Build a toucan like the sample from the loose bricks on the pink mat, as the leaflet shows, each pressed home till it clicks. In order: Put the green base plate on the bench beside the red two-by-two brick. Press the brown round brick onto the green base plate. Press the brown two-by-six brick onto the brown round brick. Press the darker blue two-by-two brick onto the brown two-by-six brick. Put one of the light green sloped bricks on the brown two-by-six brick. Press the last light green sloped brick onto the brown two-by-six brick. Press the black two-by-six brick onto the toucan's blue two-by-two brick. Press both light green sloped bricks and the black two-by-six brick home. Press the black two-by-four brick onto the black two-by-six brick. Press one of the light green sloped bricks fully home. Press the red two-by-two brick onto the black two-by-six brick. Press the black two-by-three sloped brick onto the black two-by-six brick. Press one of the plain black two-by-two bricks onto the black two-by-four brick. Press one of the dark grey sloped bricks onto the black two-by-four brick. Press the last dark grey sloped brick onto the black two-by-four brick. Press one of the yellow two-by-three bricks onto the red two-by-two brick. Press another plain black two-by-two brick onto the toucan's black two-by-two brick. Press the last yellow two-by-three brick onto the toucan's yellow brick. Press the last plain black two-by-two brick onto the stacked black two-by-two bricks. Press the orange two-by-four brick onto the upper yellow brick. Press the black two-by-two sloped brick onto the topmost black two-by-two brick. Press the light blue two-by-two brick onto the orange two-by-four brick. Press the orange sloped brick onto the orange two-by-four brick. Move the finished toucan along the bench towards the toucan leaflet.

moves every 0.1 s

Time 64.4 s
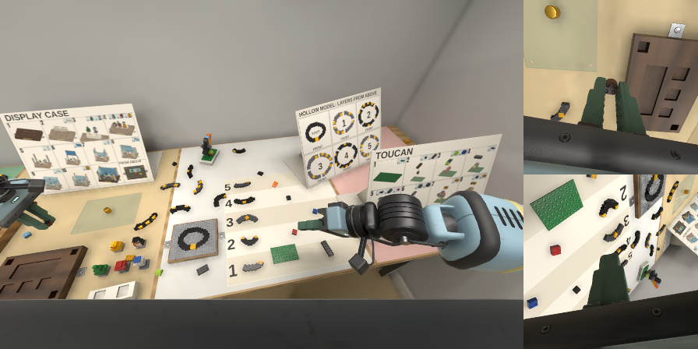C548 R526613304431567527428432484000e634564261 L351619310500600500504500400014e355545234 E500548

R510507492475519510500e507498488 L554501496
R511508493474519509500 L554501496499499499500
R510508493474518509500 L555500497
R510509493474518509500 L555500497500499500500
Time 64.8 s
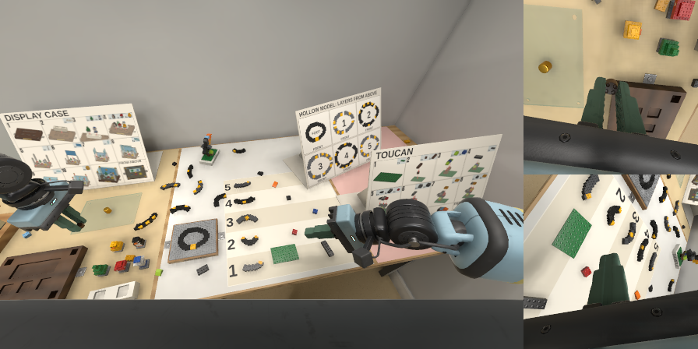C548 R531617301427566521444426537000e637564256 L378619308500600500505500400014e355545236 E500548

R509509493474519508500 L554500496500499500500e503494517
R509510493474519507500 L553500496
R508511493473518507500 L553499497500499499500
R507512494473518507500 L554501496500498499500
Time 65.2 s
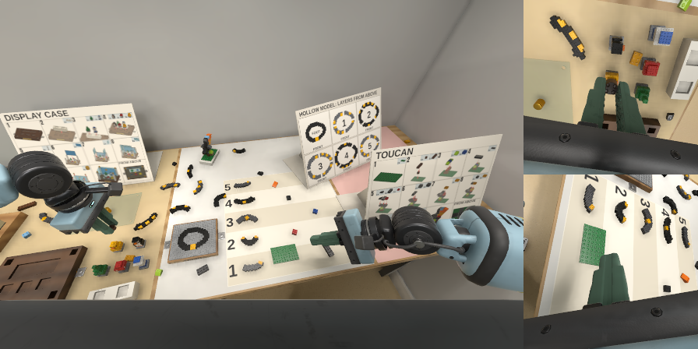C548 R534621297425564515468445577000e639564252 L401619306500600500507500400014e357543244 E500548

R505513496473518507500 L554500496
R503514497473517506500 L554500497500499500500e515492537
R501515498473517506500e498503503 L554500497500499500500e519491540
R500516499474517505500 L554500497500499500500e522493541
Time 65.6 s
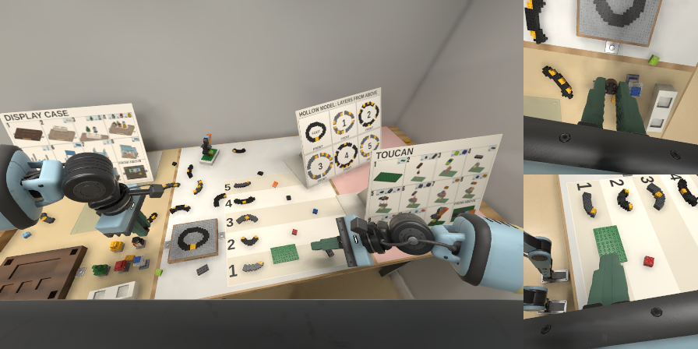C548 R535627296422562510496479598000e638566251 L424619304500600500509500400014e363540260 E500548

R499518500478514504500 L554500496500499499500e526496541
R497522499483511503500 L553500496500499499500e529497540
R492520500491506501500 L553499497500499500500e533497540
R488519500 L554500497500498500500e538499540
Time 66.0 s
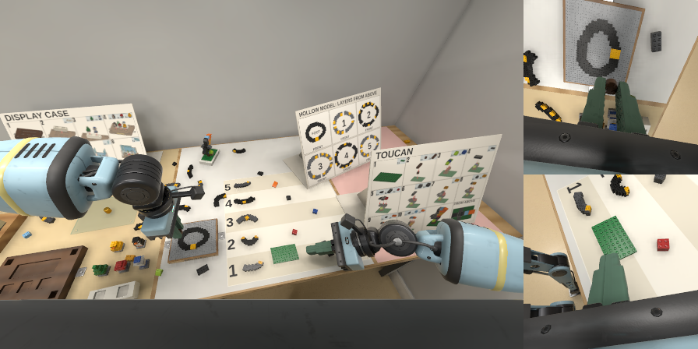C548 R533636296421561507509500600000e636570254 L448619303499600500511500401014e376539278 E500548

R491512501 L554501497e541500538
R497504501500500500500 L554500497500499499500e544501534
L554499496e546502530
L554499497500499500500e548502527
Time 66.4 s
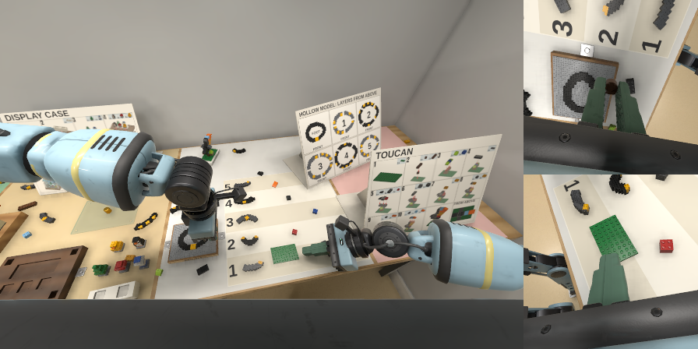C548 R531638297421561507509500600000e634572256 L471619301500600500512500401014e396539293 E500548

R500500499 L553501496500499500500e550504524
L553500496500499499500e550504519
L554501497500499499500e551505516
L554502497
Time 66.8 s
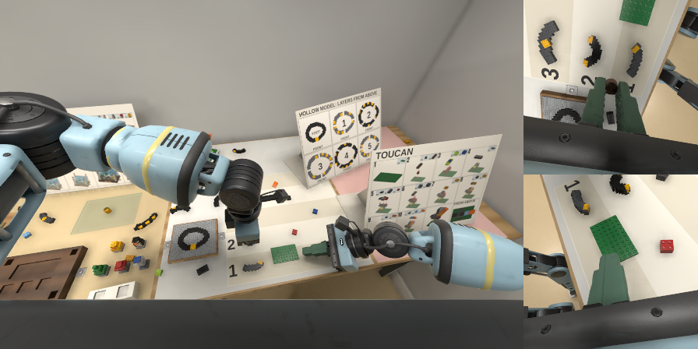C548 R531638296421561507509500600000e634572256 L495620299500600499514499401014e418540302 E500548

L553508496500499500500
L550512497501498500500
L540526497
L529536499e532523498
